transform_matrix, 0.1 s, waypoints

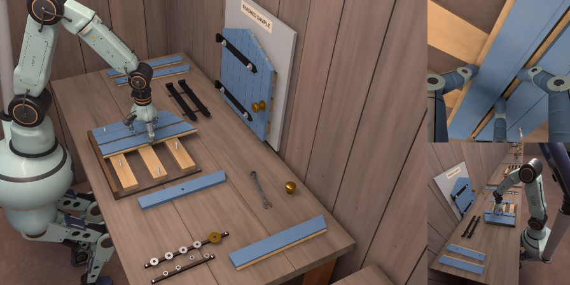R 314 -158 53, -1 1 -100, 0 100 1, 58, tips 0 -41 147, 29 20 146, -29 20 146. Base. Camera -29 -1363 1070, 35 68 -65, 89 -45 2
matrix: -1.000 0.004 -0.007 0.314 0.004 1.000 0.009 -0.158 0.007 0.009 -1.000 0.053; gripper: 0.058; thumb: 0.000 -0.041 0.147; index: 0.029 0.020 0.146; middle: -0.029 0.020 0.146
base: 0.000 0.000 0.000

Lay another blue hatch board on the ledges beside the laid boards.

matrix: -1.000 0.004 -0.007 0.314 0.004 1.000 0.009 -0.157 0.007 0.009 -1.000 0.053; gripper: 0.076; thumb: 0.000 -0.045 0.147; index: 0.041 0.023 0.146; middle: -0.042 0.022 0.147
